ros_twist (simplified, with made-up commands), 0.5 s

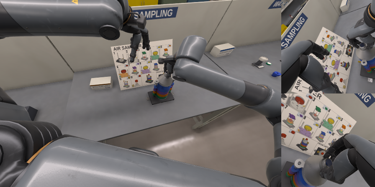R 535 -53 230, 2 -1 -100, 99 17 2, 25, tips 17 25 123, 25 67 124, 6 66 125, -13 42 56. L 502 97 355, 1 0 -100, -94 35 -1, 96, tips 17 10 123, 29 -103 124, 6 -104 124, -13 -40 66. Base. Camera 122 15 586, 57 12 -81, 20 -98 0

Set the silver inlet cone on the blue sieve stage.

right_twist: {linear: {x: -0.001, y: -0.001, z: -0.025}, angular: {x: -0.01, y: -0.01, z: 0.00}}
right_gripper: {position: 0.010}
right_thumb: {thumb_x: 0.000, thumb_y: 0.000, thumb_z: 0.000}
right_index: {index_x: 0.000, index_y: 0.000, index_z: 0.000}
right_middle: {middle_x: 0.000, middle_y: 0.000, middle_z: 0.000}
right_ring: {ring_x: 0.000, ring_y: 0.000, ring_z: 0.000}
left_twist: {linear: {x: 0.000, y: 0.000, z: 0.000}, angular: {x: 0.00, y: 0.00, z: 0.00}}
left_gripper: {position: 0.096}
left_thumb: {thumb_x: 0.000, thumb_y: 0.000, thumb_z: 0.000}
left_index: {index_x: 0.000, index_y: 0.000, index_z: 0.000}
left_middle: {middle_x: 0.000, middle_y: 0.000, middle_z: 0.000}
left_ring: {ring_x: 0.000, ring_y: 0.000, ring_z: 0.000}
cmd_vel: {linear: {x: 0.000, y: 0.000}, angular: {z: 0.000}}
